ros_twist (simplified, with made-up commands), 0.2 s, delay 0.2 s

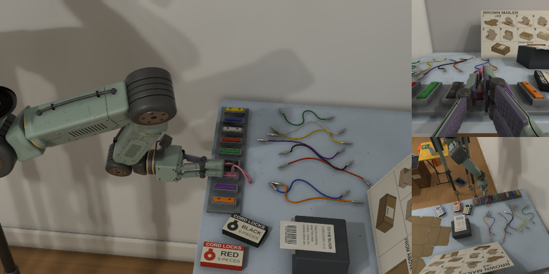R 711 73 45, 98 -21 1, -21 -98 0, 7. Base. Camera 575 -969 1015, 8 76 -64, 99 -10 0

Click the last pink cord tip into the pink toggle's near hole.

twist: {linear: {x: 0.000, y: 0.000, z: 0.003}, angular: {x: 0.00, y: 0.00, z: 0.00}}
gripper: {position: 0.020}
cmd_vel: {linear: {x: 0.000, y: 0.000}, angular: {z: 0.00}}
